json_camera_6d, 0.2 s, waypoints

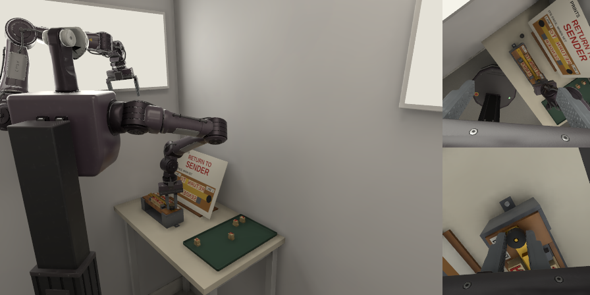R -238 282 1365, 1 96 27, -95 9 -29, 25. L -455 -250 1347, 11 91 39, 99 -11 0, 110. Base. Camera 738, -1 -96 -28
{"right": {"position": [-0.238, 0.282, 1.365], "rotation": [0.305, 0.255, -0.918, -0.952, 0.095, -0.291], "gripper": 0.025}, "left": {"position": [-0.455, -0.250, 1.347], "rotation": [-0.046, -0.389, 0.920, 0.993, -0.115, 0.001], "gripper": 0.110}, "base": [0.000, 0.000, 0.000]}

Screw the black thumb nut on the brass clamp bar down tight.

{"right": {"position": [-0.237, 0.282, 1.365], "rotation": [-0.212, 0.273, -0.938, -0.977, -0.050, 0.206], "gripper": 0.014}, "left": {"position": [-0.455, -0.250, 1.348], "rotation": [-0.046, -0.389, 0.920, 0.993, -0.115, 0.001], "gripper": 0.110}, "base": [0.000, 0.000, 0.000]}
